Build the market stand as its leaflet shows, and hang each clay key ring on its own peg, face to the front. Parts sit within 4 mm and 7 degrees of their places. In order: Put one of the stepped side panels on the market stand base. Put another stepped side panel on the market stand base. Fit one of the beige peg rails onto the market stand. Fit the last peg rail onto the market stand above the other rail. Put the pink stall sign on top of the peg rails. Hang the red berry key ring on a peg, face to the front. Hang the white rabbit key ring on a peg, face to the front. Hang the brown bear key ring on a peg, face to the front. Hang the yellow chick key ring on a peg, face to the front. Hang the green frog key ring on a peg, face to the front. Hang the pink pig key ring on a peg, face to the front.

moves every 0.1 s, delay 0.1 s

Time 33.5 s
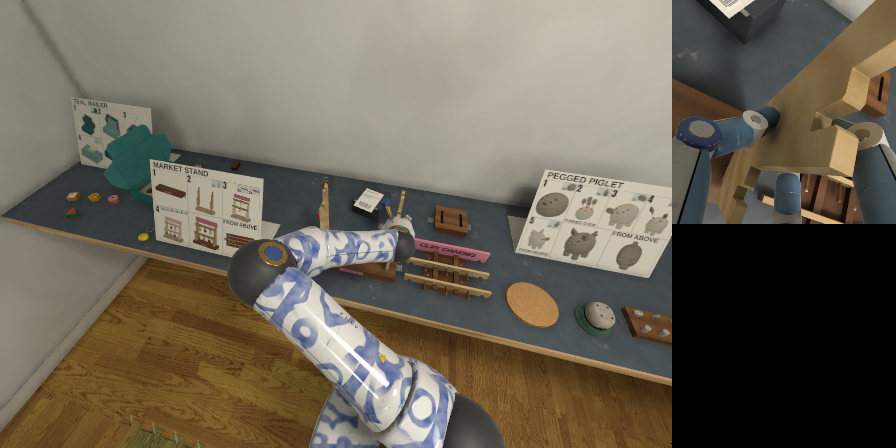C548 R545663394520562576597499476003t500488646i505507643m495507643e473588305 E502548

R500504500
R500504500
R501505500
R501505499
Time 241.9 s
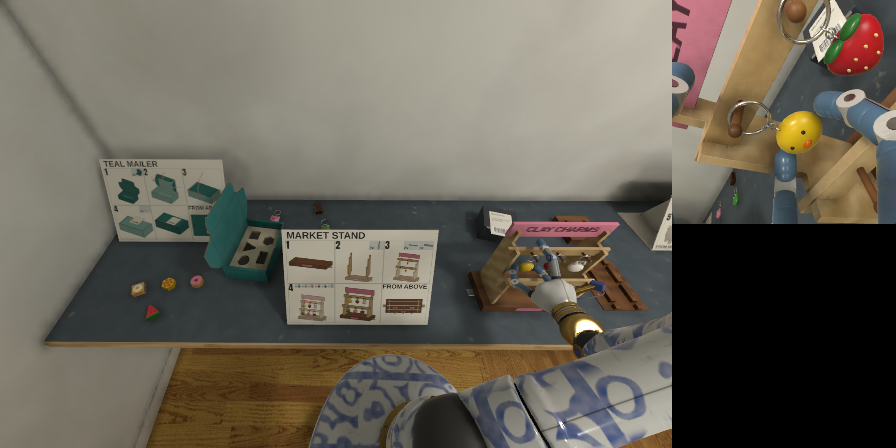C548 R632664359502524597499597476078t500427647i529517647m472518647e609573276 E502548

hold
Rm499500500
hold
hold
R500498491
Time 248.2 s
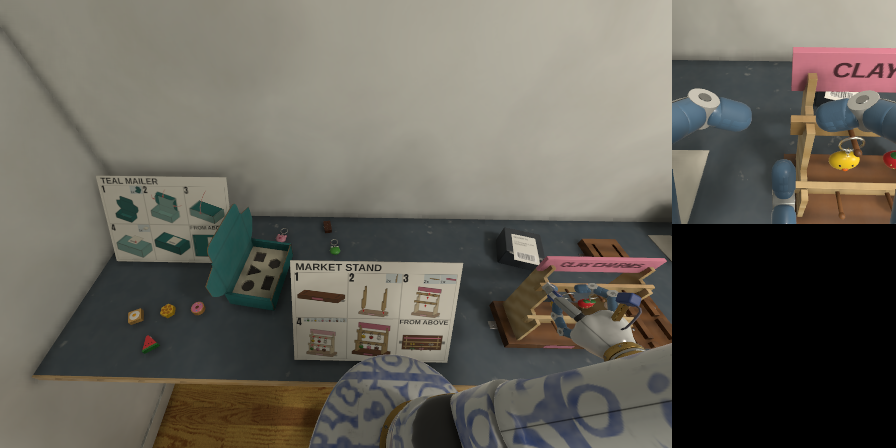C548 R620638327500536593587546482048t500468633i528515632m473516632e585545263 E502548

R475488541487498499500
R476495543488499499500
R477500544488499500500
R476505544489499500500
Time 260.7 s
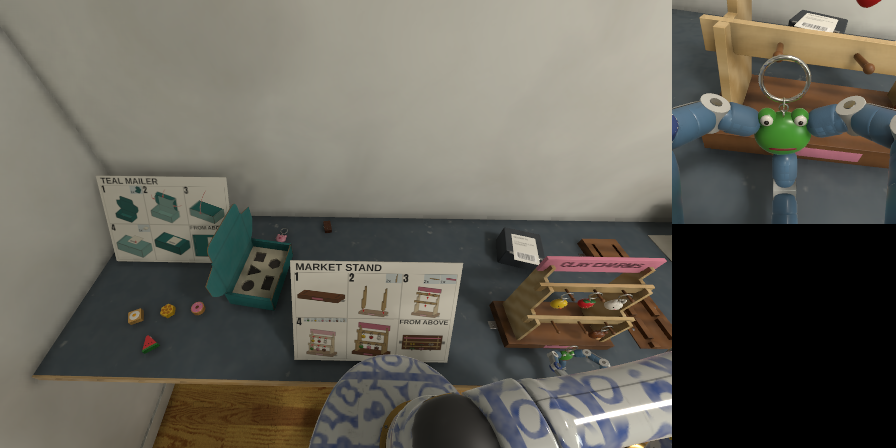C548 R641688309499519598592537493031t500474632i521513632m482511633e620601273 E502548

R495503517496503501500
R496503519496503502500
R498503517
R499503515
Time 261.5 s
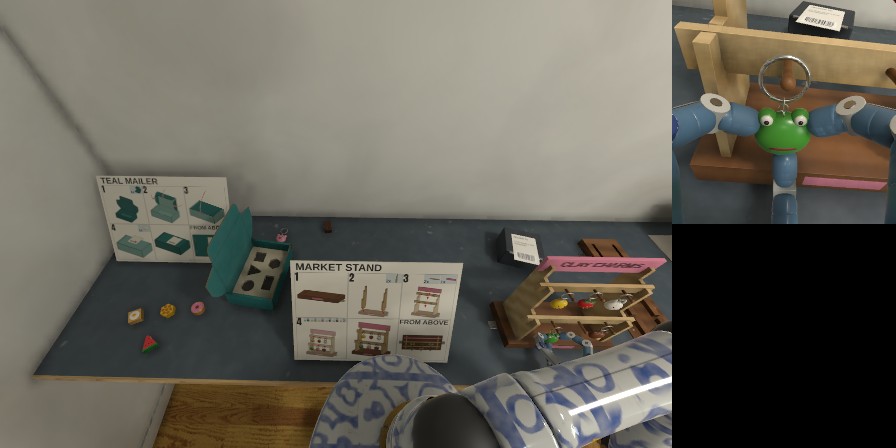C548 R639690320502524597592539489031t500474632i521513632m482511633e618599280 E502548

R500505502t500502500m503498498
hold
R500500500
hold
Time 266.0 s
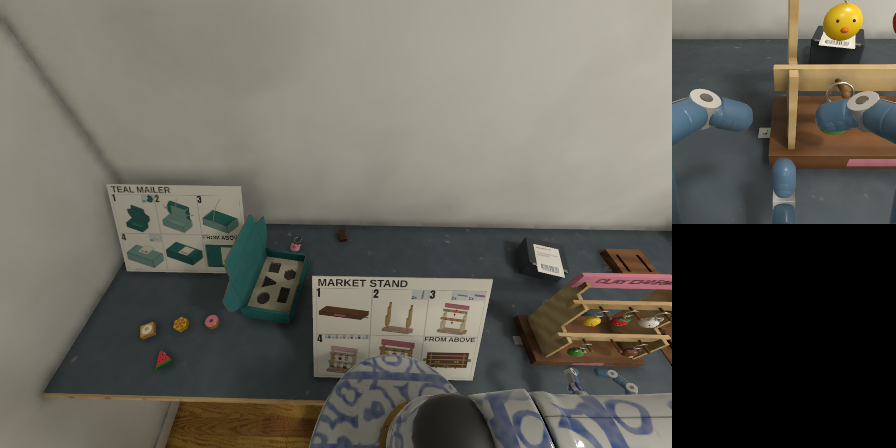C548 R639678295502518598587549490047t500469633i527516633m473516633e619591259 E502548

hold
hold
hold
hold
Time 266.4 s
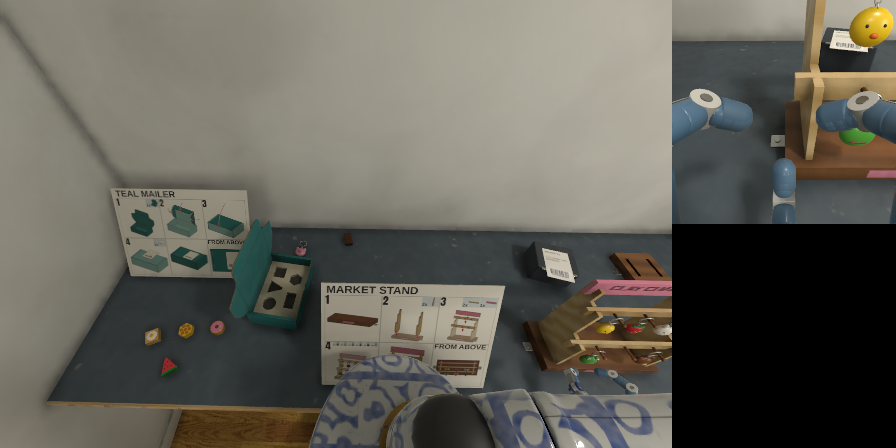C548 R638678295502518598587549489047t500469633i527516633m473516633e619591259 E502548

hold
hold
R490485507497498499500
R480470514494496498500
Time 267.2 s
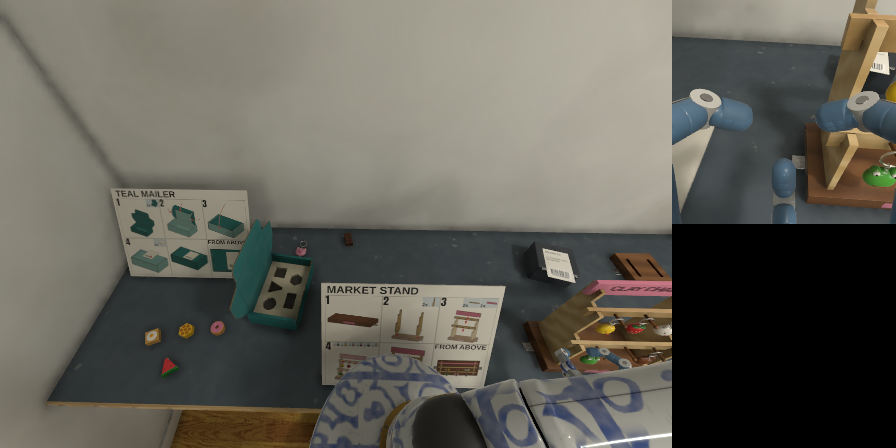C548 R628663302497528596589543490047t500469633i527516633m473516633e609571267 E502548

R473460526491493497500
R473461528491492496500
R473464531490492496500
R474467533490492495500
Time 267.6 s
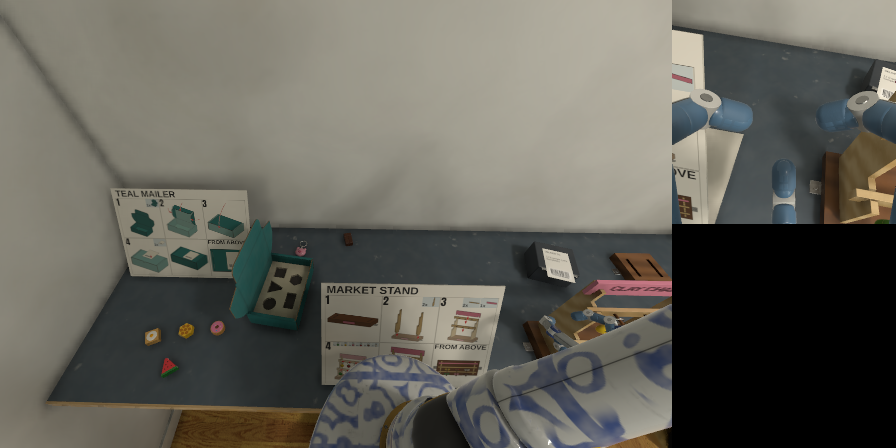C548 R616646314490541591593537493047t500469633i527516633m473516633e587548274 E502548

R473471536489492495500
R472476538489491495500
R471482540489491495500
R470487541489492495500
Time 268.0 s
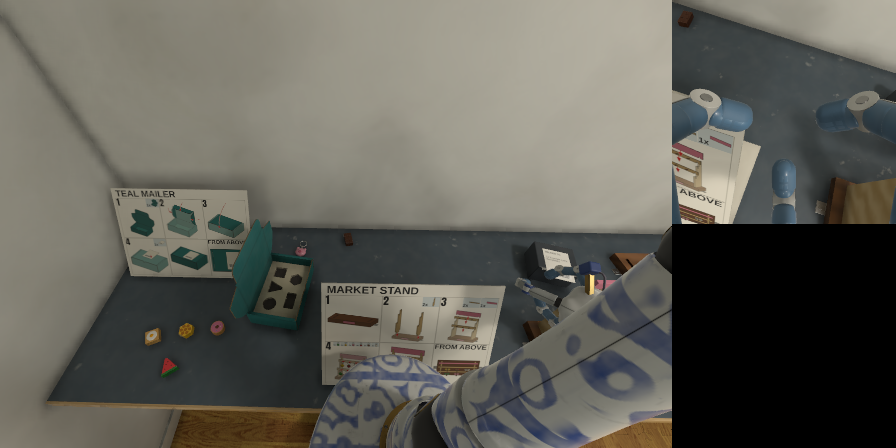C548 R604633330483557581596529499047t500469633i527516633m473516633e563536273 E502548

R467493540489493495500
R466499539489493495500
R465504539490493496500
R463508537491493496500
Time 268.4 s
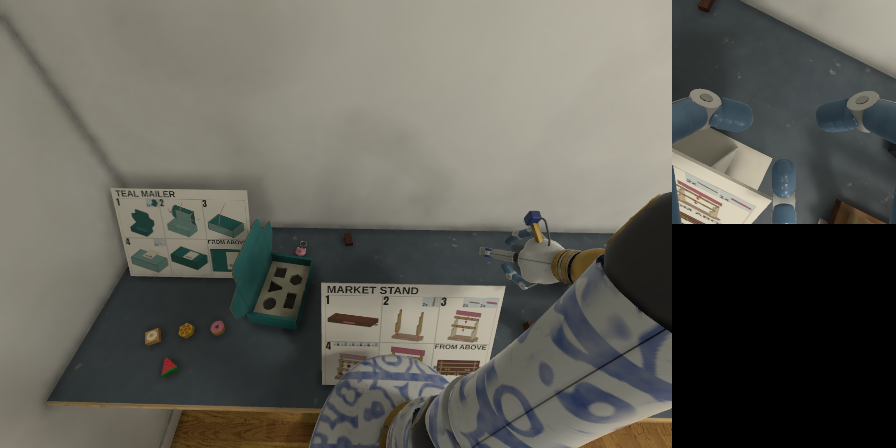C548 R592630345480569569597523505047t500469633i527516633m473516633e551533271 E502548

R462512534492494496500
R461514532492495496500
R460517530493495497500
R460519528494495497500
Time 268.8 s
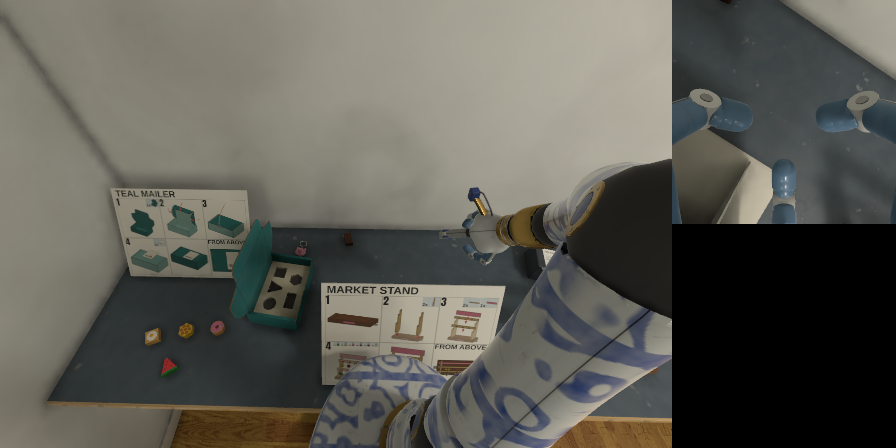C548 R573636363478581555598518513047t500469633i527516633m473516633e549534278 E502548

R460520526494495497500
R460521525494495497500
R459522524494496497500
R458522523495497498500
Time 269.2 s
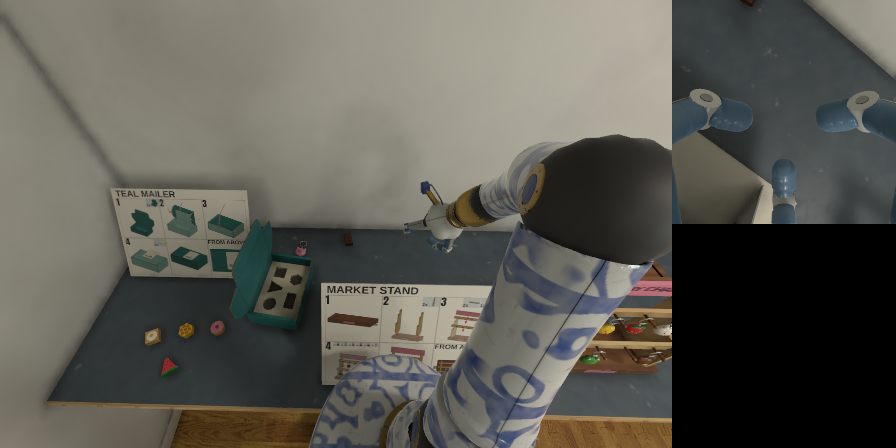C548 R557644374478586546597515518047t500469633i527516633m473516633e547537290 E502548

R458523522495497498500
R459524520495496498500
R458524519496496498500
R458524519496497498500
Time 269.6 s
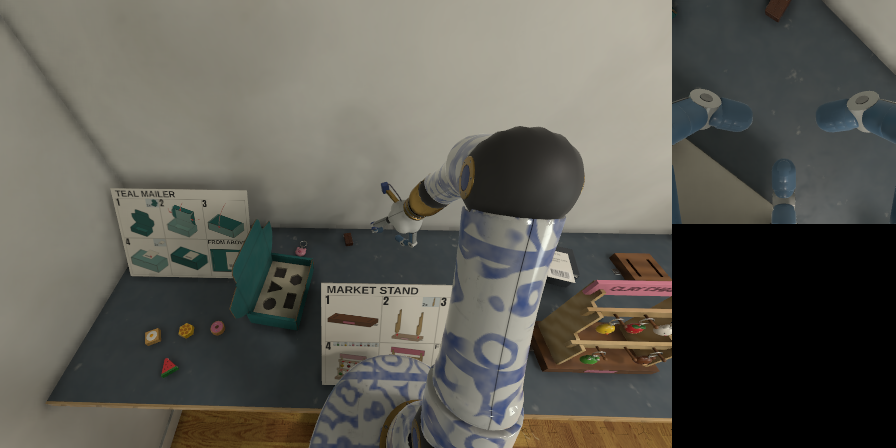C548 R536656385479591535596514523047t500469633i527516633m473516633e540544303 E502548

R457524518496497498500
R457524517497497498500
R457525516497498498500
R457525516497497498500
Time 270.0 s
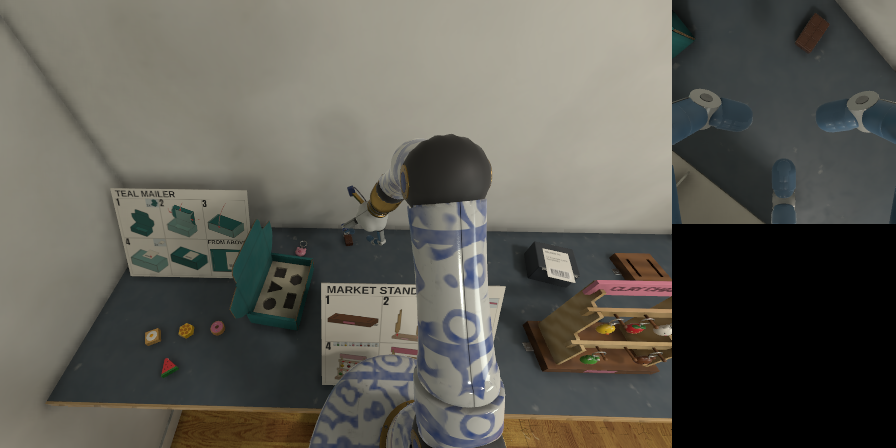C548 R517667393481594528596512527047t500469633i527516633m473516633e528553315 E502548

R457525517496497499500
R457525516497498499500
R458526516497498499500
R458525516497497499500
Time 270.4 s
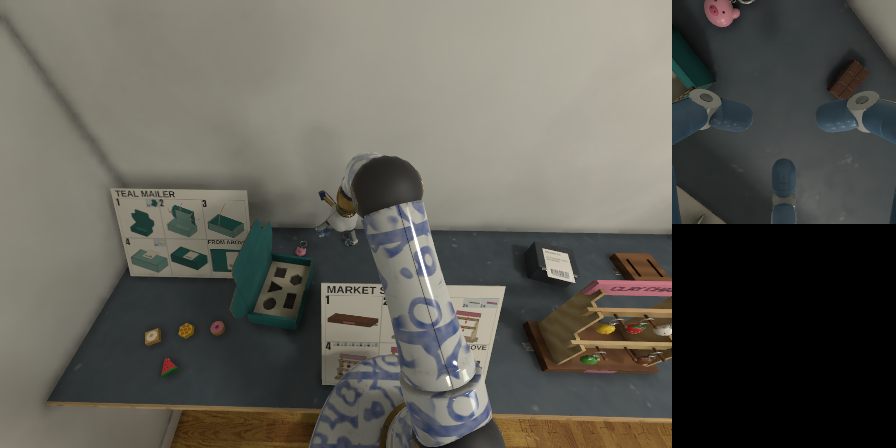C548 R497679400482596521595511530047t500469633i527516633m473516633e514567324 E502548

R460523515497497499500
R463522513498498499500
R469519511499499499500
R476514510499499500500
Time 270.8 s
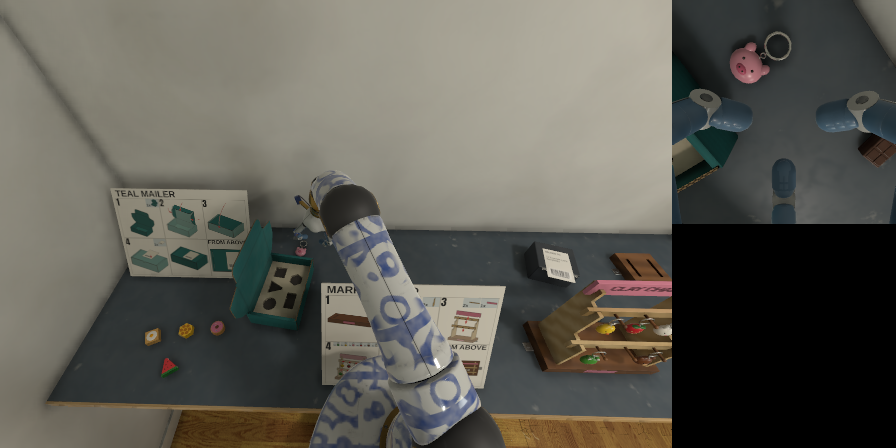C548 R479690406484598515594510533047t500469633i527516633m473516633e503585329 E502548

R487507506
R497502502
hold
R501499500500500500500
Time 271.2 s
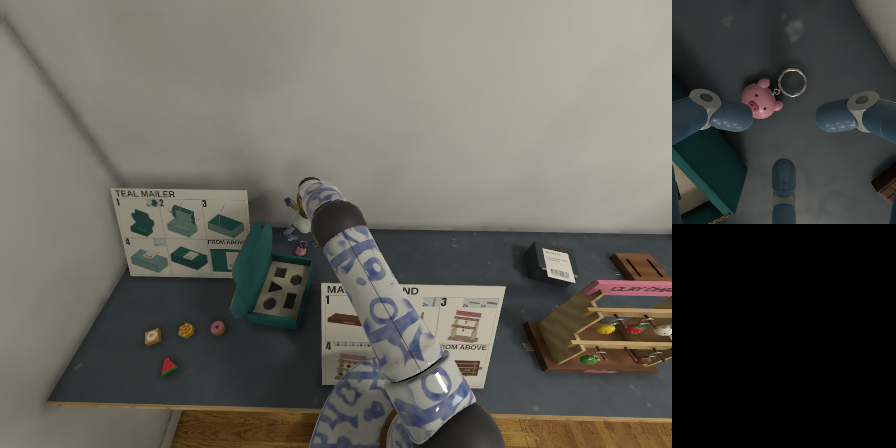C548 R472694409484598513594510534047t500469633i527516633m473516633e500593331 E502548

hold
hold
R497503497495500500500t500502500i498499500m503498500
R493505495490500500500t500507500i493496500m508496500
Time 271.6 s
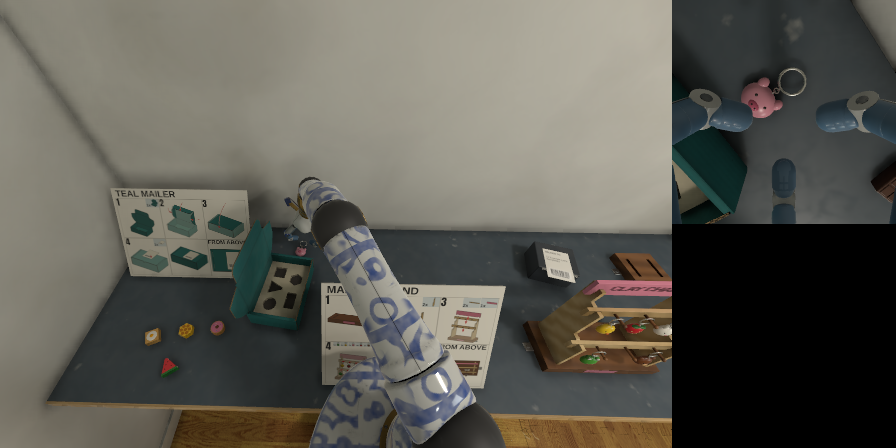C548 R472694409484598513594510534047t500469633i527516633m473516633e500593331 E502548

R491507494488501500500t500511500i490494500m511494500
R492508494489501500500t500506500i490494500m507496500
R494510495491500500500t500504500i495497500m505497500
R496512496493500500500t500503500i497498500
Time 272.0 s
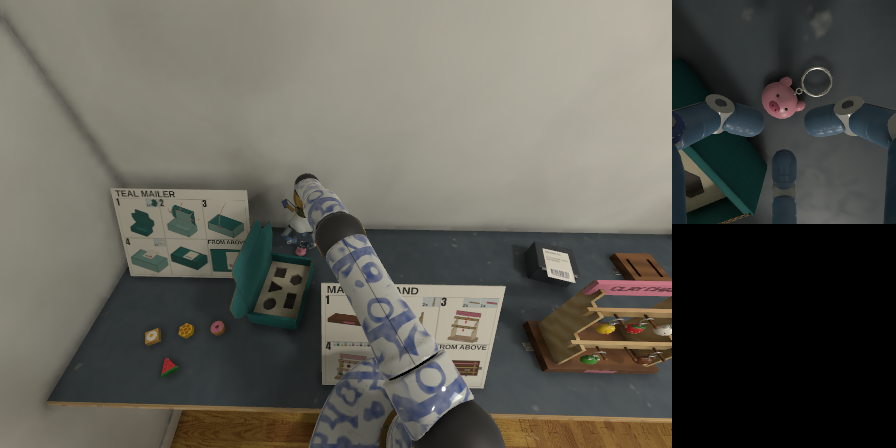C548 R469697406485599498594515531028t500478633i519511633m482511633e502606334 E502548

R497513497496500500500
R499513499t500504500
R500513500t500502498i494497497m506496497
R500513500t500501499i499500499m501499499
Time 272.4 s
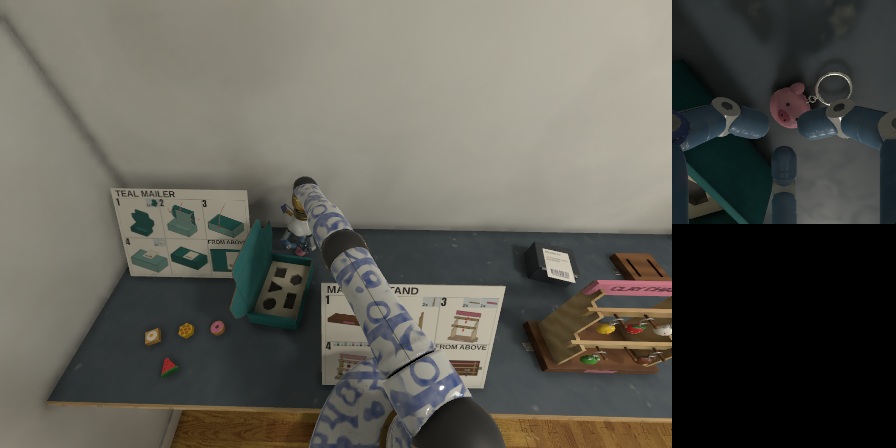C548 R467702404486599491594516530022t500481633i516509633m484510633e504619336 E502548

R500508500i500501500
hold
Ri501501501
hold
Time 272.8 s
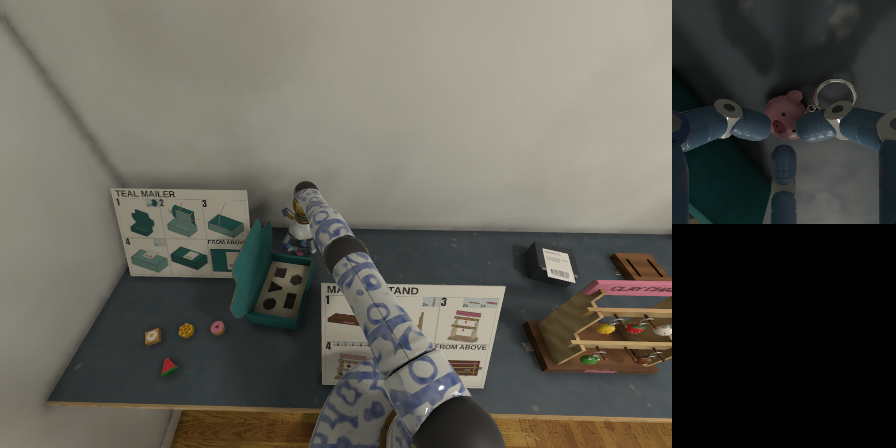C548 R467706404485599491594517530020t500482632i515509632m485509632e505623336 E502548

hold
R500500500
R500501501500501500500
R500502500e506523500
R500503500e505522499
R500504498499500500500e500503499
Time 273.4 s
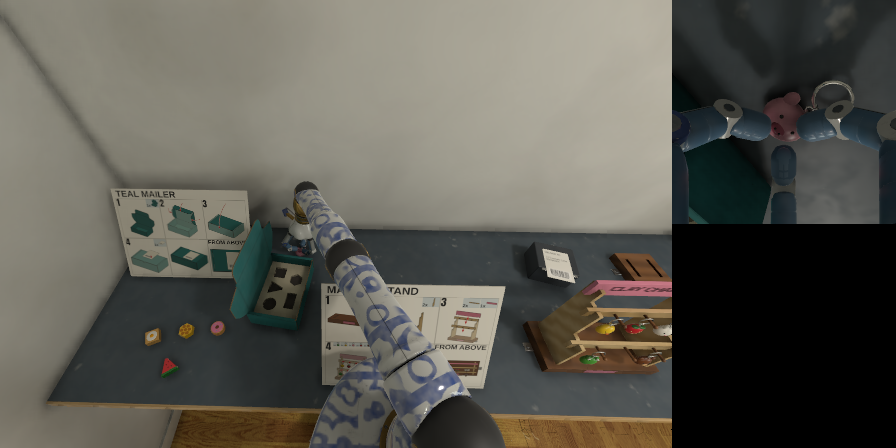C548 R467707404485599491594517529020t500482632i515509632m485509632e506629336 E502548

R500504498e497494499
R500503499500500500500
R500503499
R500503499e502511500
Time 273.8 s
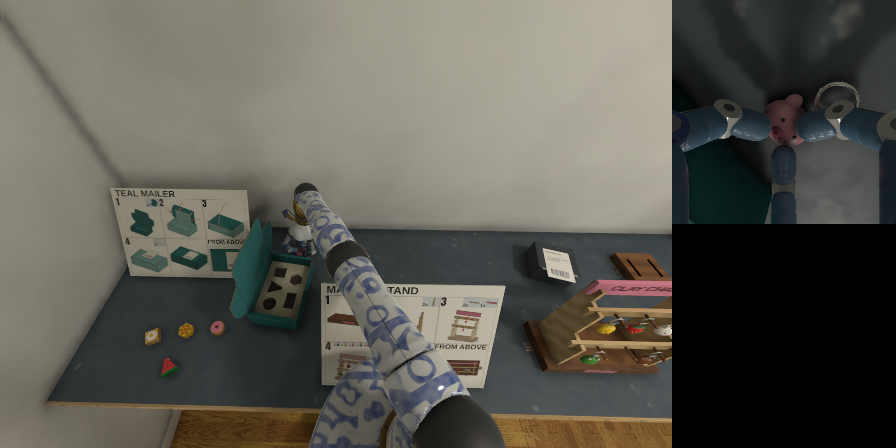C548 R468708404485598490594517529020t500482632i515509632m485509632e505627336 E502548

R500503500e505515499
hold
hold
R500500501500500500500m499501501
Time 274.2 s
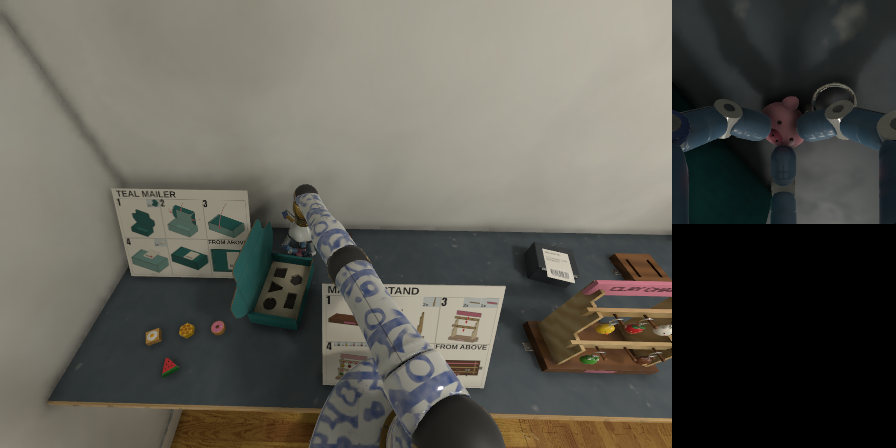C548 R467709404486599491594516529020t500482632i515509632m485508632e507631336 E502548

hold
R501501500
hold
hold
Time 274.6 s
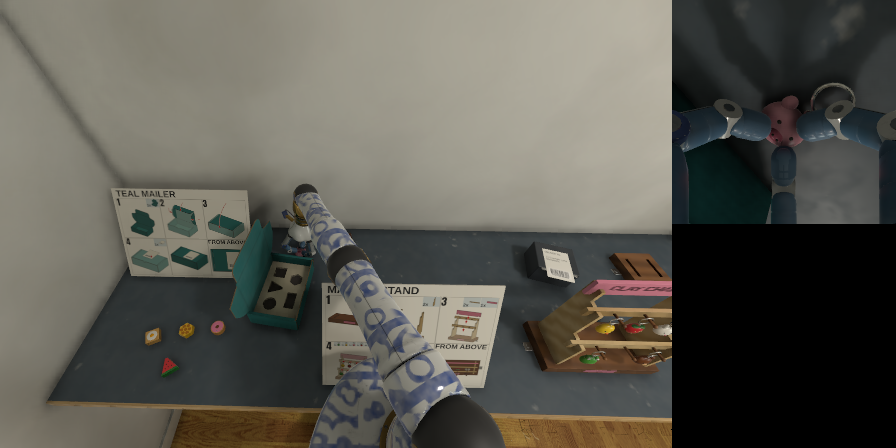C548 R467708404486599491594516529021t500482632i515509632m484509632e506631336 E502548

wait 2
R501502500e498497500
R502504500e497494500
R502504500e500501500
R500500500m500501501
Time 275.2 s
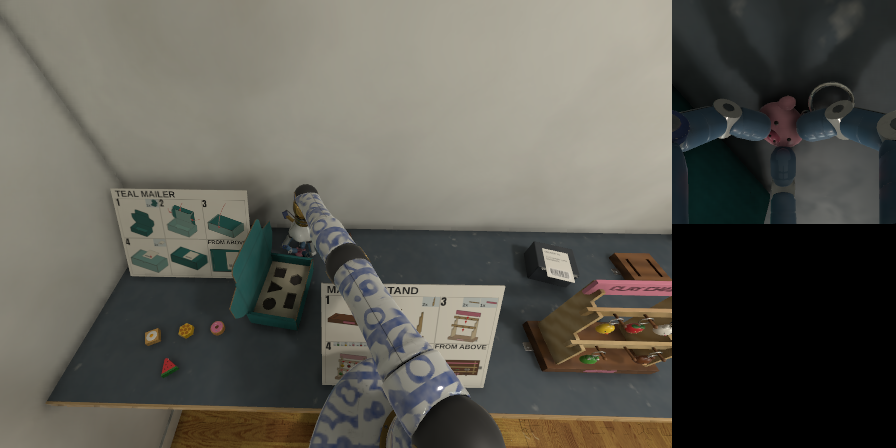C548 R467709404485599491594517529021t500481632i515509632m484508632e505629336 E502548

Rt500501501
hold
hold
hold
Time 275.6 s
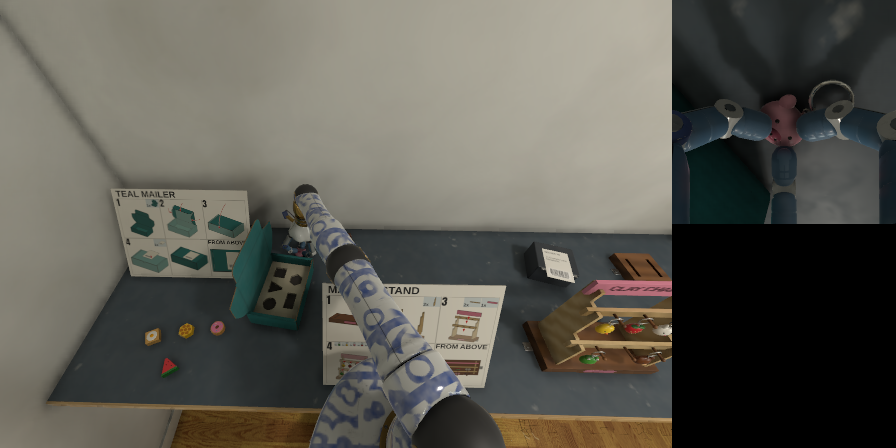C548 R467709404486599491594516529020t500482633i515509632m484509633e506630336 E502548

hold
R500501499e496495501
R501502499e495492501
R507502499m500499500
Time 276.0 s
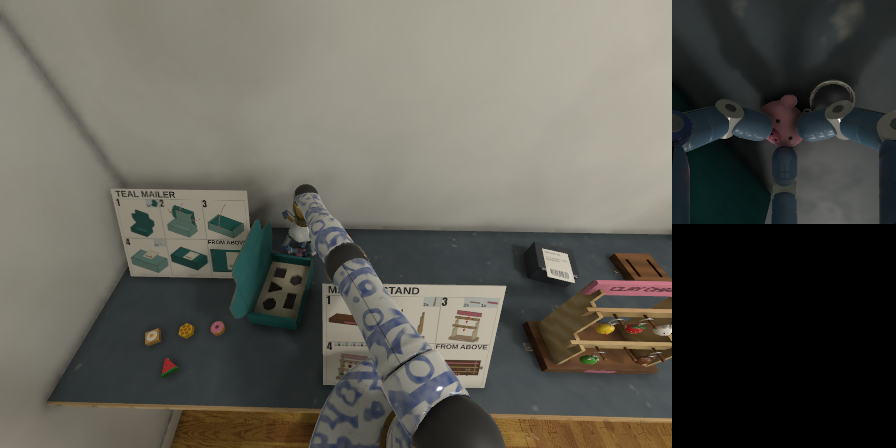C548 R467709404486599491594517529020t500482633i515509632m484510632e505629335 E502548

R514502497
R518502495
R520502495m500500501
R522502495
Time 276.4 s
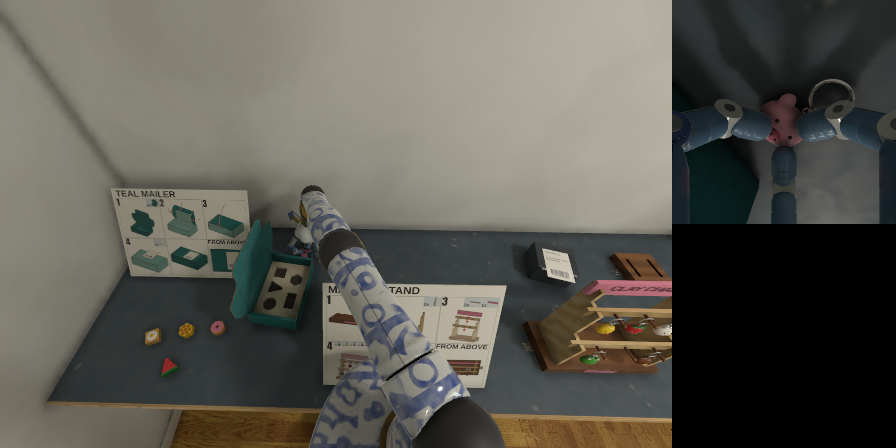C548 R473709403485598491594517529020t500482633i515509632m485509632e502617335 E502548

R522502495
R522502496m499500501
R522502496
R522502496
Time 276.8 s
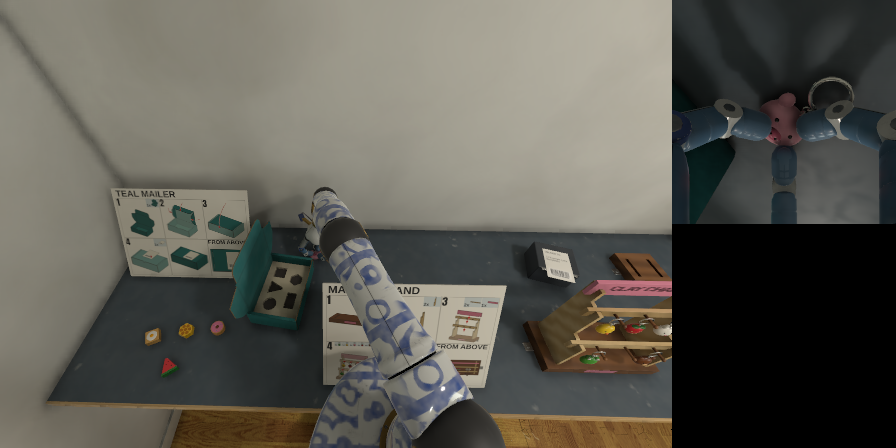C548 R483708401485598491594517529020t500482633i515509633m485509632e503609336 E502548

R521502496
R519502496
R515502497
R509502498m498501501
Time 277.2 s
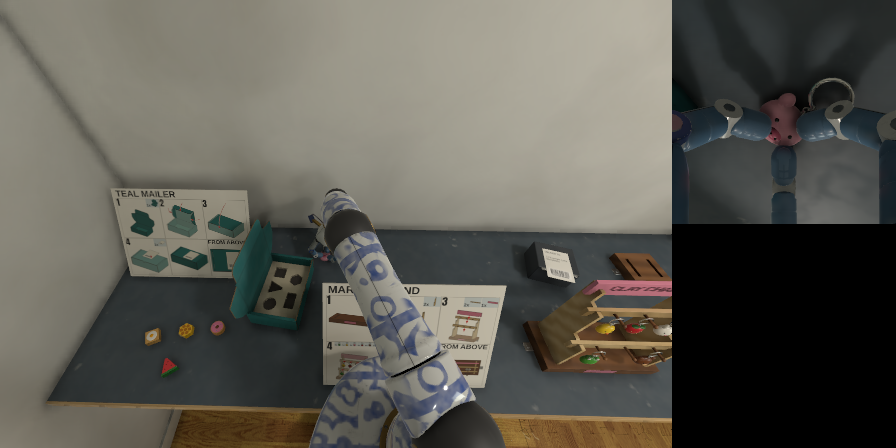C548 R491708399485599491594517529020t500482633i515509632m485509632e506603336 E502548

Rm498501502
hold
hold
R501491500t500494500i505503500m493504501
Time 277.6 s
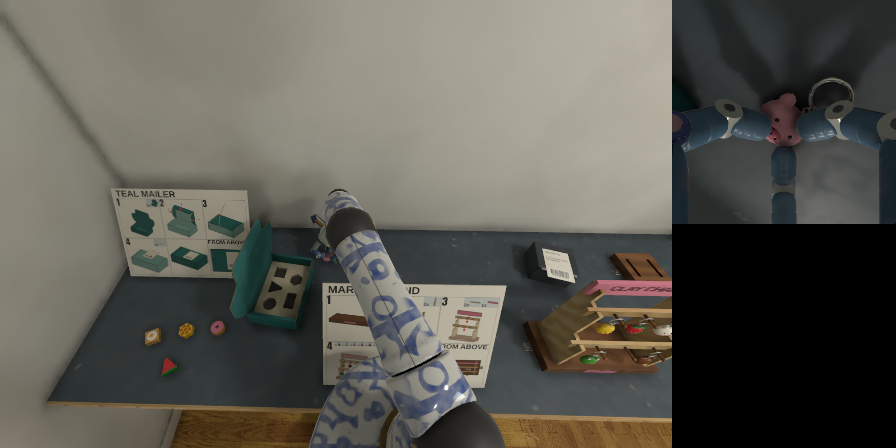C548 R492708399485599491594517529020t500482633i515509633m484509633e506602336 E502548

R501481500t500486501i510505500m487507501
R500476501501506499500t500486500i512506500m488507499
R500478502502512499500t500492500m493504499
R500486502503515498500
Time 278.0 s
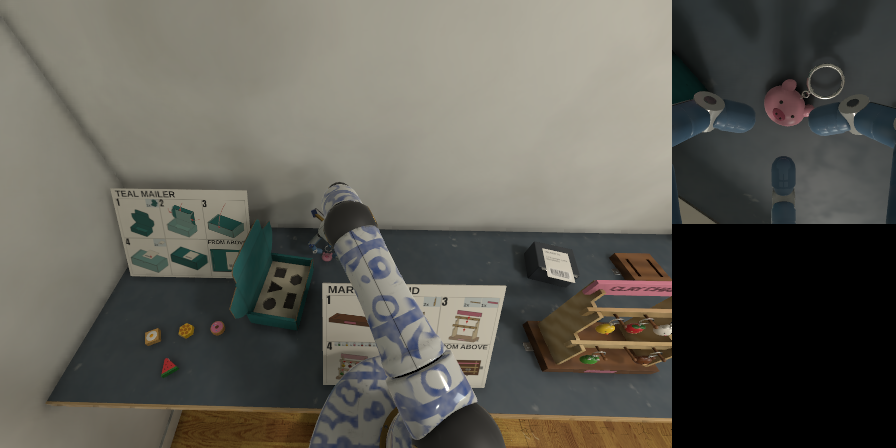C548 R493700399486599493596516523044t500469633i525514633m473515633e506597335 E502548

R501493503503517498500
R500496502503517498500m501500500
R501496503504517498500
R501497502504517498500
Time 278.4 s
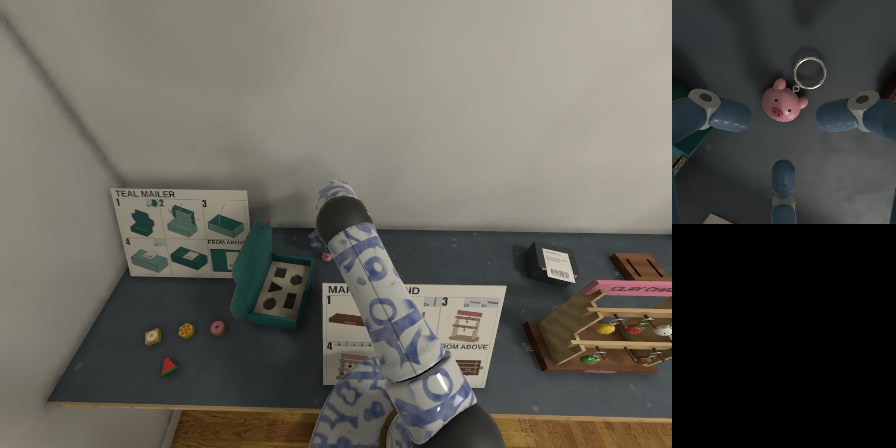C548 R493697400487599500599513502048t500468633i528516633m472516633e503591331 E502548

R501497502503518498500
R500496503503517497500
R500497503503517497500
R501497502504517498500
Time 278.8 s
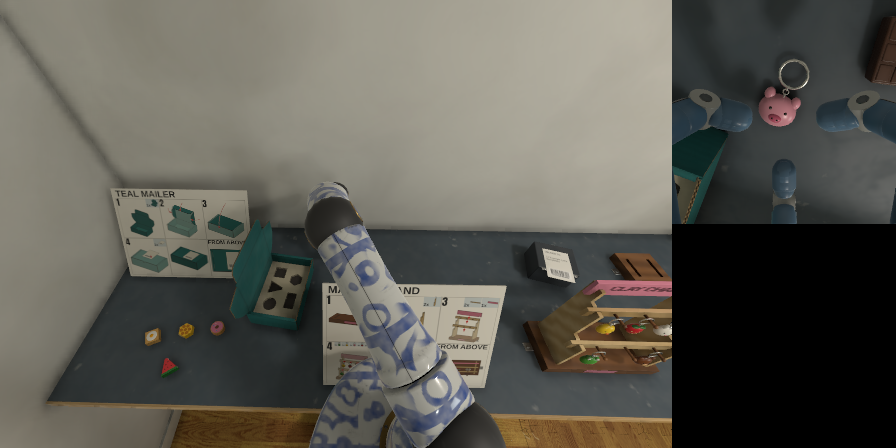C548 R493696402492599510596510473048t500468633i528516633m473516633e498588328 E502548

R501497502504517498500
R500497502503517498500
R500498502503517497500
R501497503504517497500
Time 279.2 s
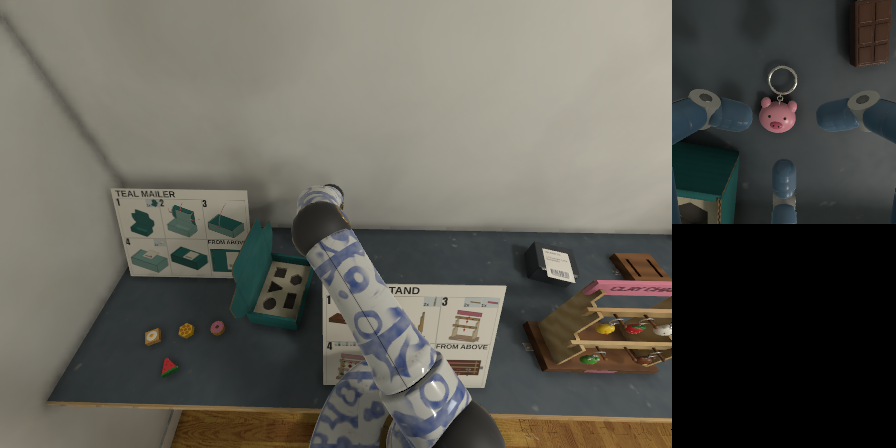C548 R494694403498599516585510449048t500468633i528516633m473516633e493588325 E502548

R501496503504516498500
R500498501502510499500
hold
hold
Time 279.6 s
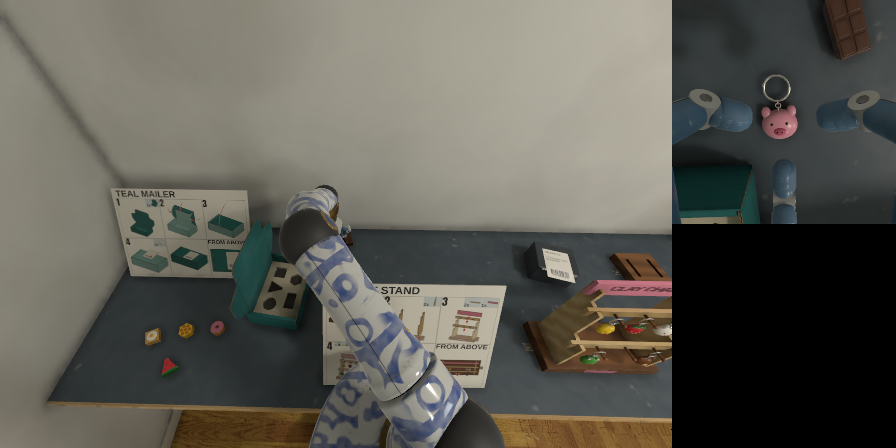C548 R494693404504598520574511434048t500468633i528516633m473516633e488589322 E502548

hold
hold
hold
R501500499
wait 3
R498507496494499501500
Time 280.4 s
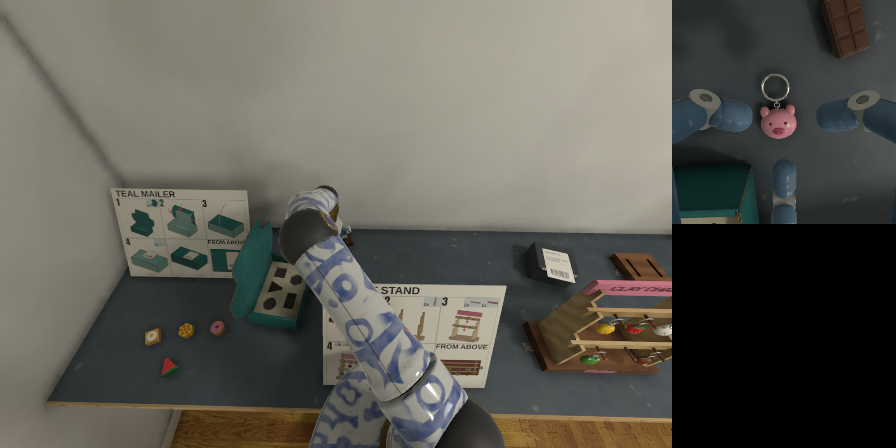C548 R494693404504598520574510434048t500468633i528516633m473516633e488589322 E502548

R496514491488497502500
R496517490486497502500
R496517489487497502500
R496519491489497502500
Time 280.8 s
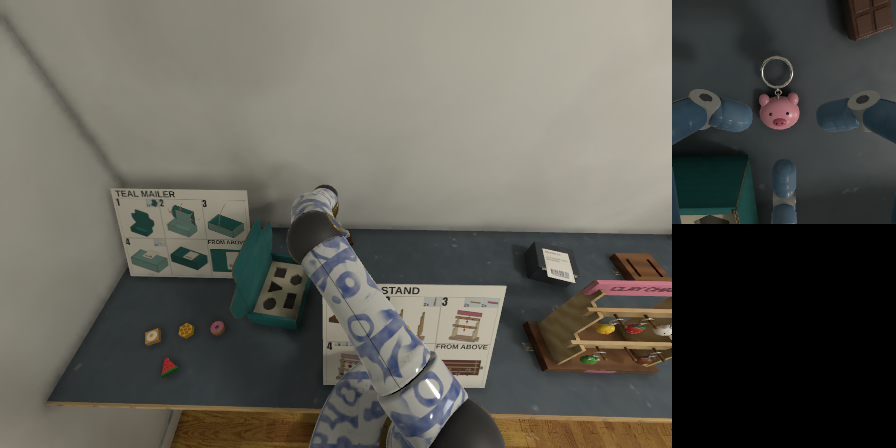C548 R493699401502600506576502435048t500468633i528516633m473516633e491595326 E502548

R497520494491498502500
R499519496494499502500
R500515498
R500508500
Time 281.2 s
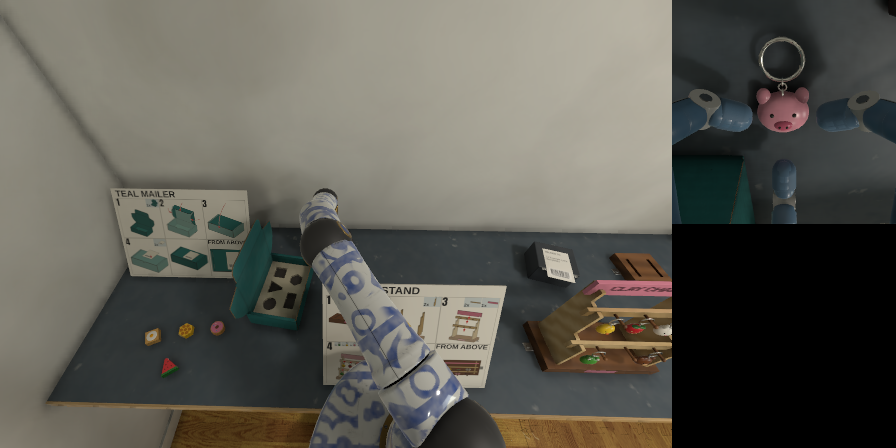C548 R491707397500600492578495438048t500468633i528516633m473516633e495605331 E502548

hold
hold
hold
hold
hold
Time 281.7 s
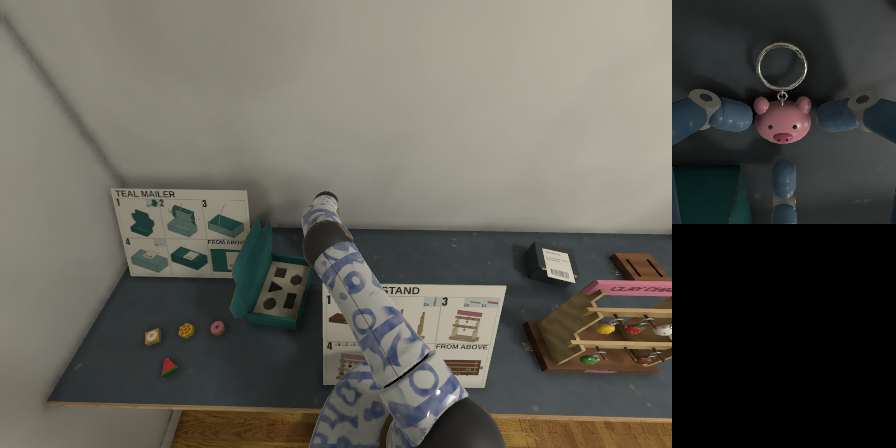C548 R491709397499600492578496438048t500468633i528516633m473516633e495606331 E502548

hold
hold
R499503500
R499506499
R500505499
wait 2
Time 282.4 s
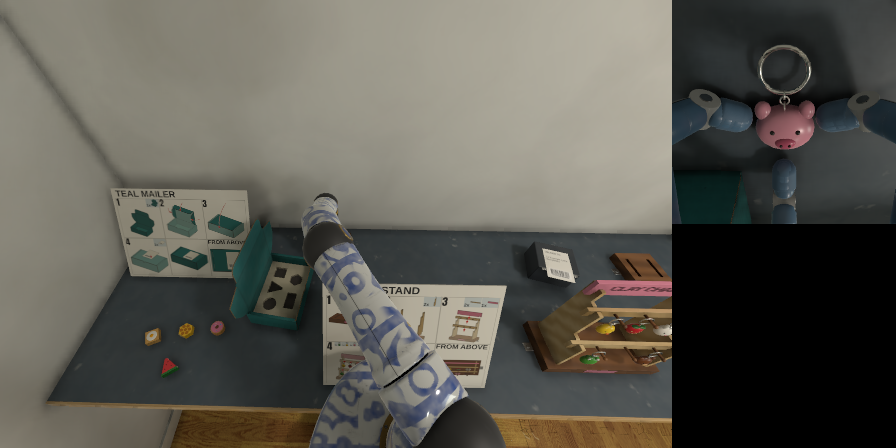C548 R491711397499600492578496438047t500469633i528516632m473516633e495607331 E502548

Rt500504500i496498500m504497500
hold
Rm504497500
Rt500504500i496498501m505498500
Rt500501500i501500501m505498500
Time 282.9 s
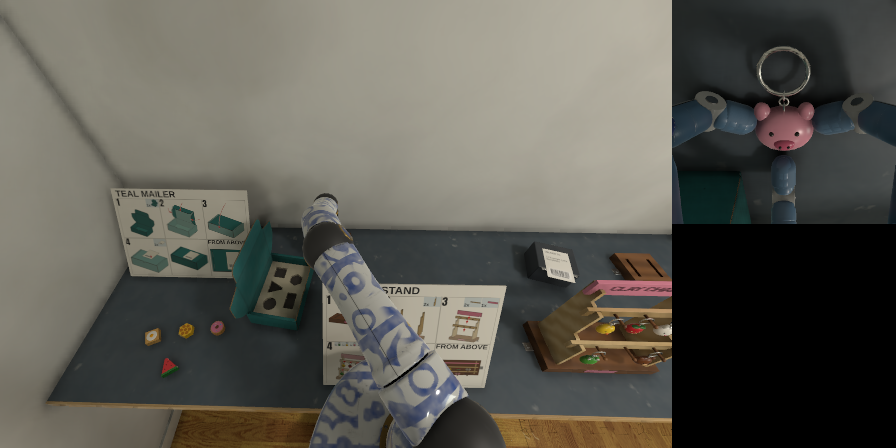C548 R491711397499600492578496438040t500472632i525514632m476513633e495607331 E502548

Rm505498500
Rm504497500
Rm504497500
Rm504497500
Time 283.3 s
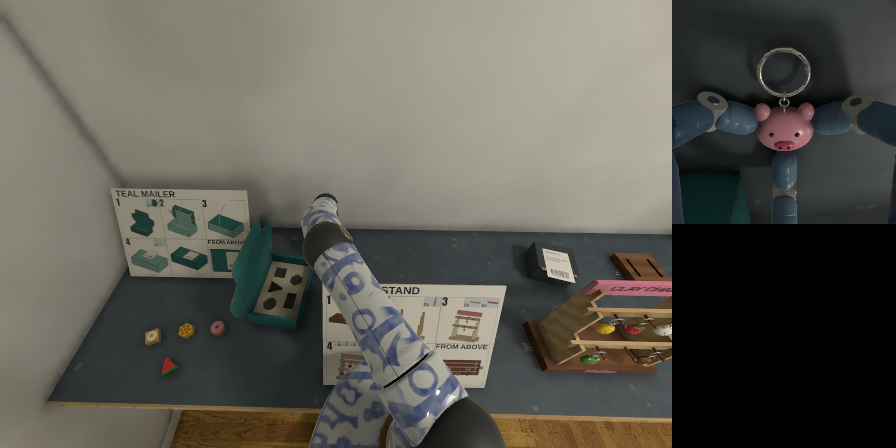C548 R491711397499600492578496438036t500473633i524514632m482511633e495607331 E502548

Rm505497500
Rm505498500
Rt500502500i499499500m501500499
Rt500504499i496498499m502499498
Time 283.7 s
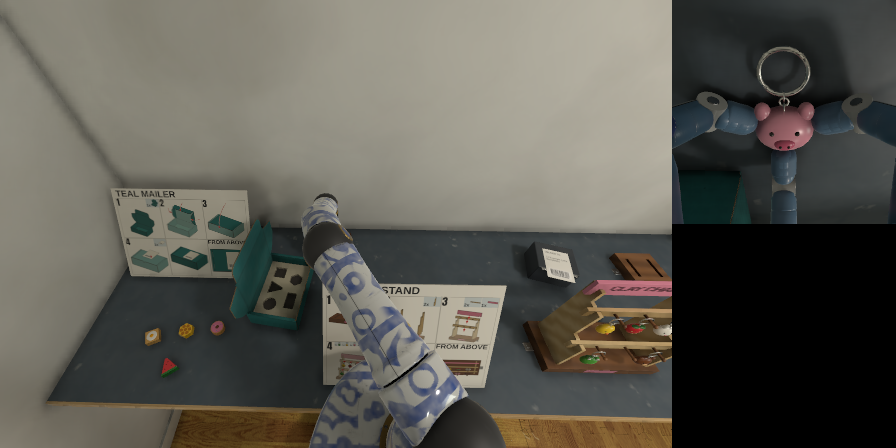C548 R491711397499600492578496438033t500472633i525514632m486508633e495607331 E502548

hold
Rt500503499m503498498
Ri497498499
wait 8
R504490499501499500500
